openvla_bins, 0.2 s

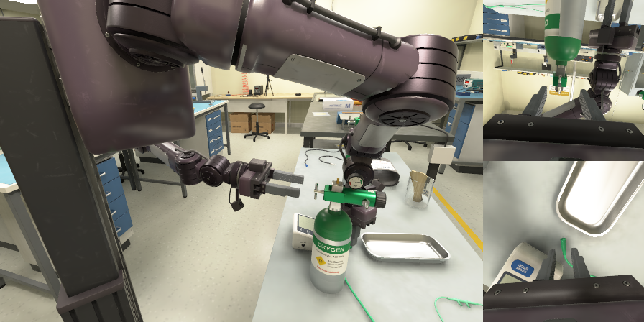R 304 218 672, 5 93 37, 46 31 -83, 26. L 126 56 539, 93 15 -33, 36 -36 86, 56. Base. Camera 513, -5 -93 -37

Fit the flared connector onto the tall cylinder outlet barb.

129 144 134 128 131 130 61 128 128 128 128 128 128 130 128 128 128
